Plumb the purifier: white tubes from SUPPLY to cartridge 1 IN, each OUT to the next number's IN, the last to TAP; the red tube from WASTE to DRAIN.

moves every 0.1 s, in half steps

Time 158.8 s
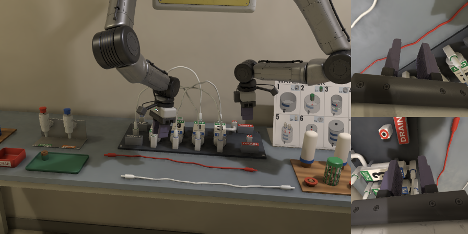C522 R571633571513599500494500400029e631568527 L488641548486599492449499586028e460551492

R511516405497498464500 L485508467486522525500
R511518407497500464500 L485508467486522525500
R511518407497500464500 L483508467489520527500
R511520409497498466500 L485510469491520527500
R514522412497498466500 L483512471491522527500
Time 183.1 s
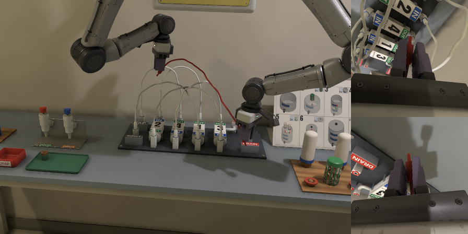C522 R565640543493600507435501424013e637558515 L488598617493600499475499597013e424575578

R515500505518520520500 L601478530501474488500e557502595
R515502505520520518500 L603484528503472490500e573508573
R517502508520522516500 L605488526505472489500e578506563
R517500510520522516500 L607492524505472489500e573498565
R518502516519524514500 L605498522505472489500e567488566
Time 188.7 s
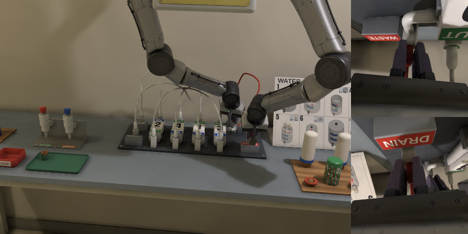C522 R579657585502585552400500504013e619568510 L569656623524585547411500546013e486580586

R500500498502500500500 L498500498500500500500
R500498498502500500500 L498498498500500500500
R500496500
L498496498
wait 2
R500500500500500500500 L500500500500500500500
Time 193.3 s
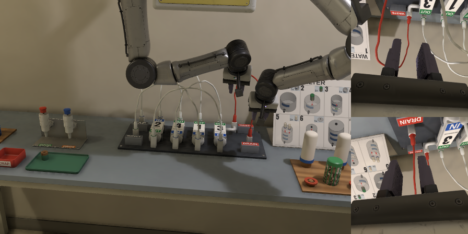C522 R578626561504585553400499508028e626544487 L559605573514584552404499527028e473584553

done
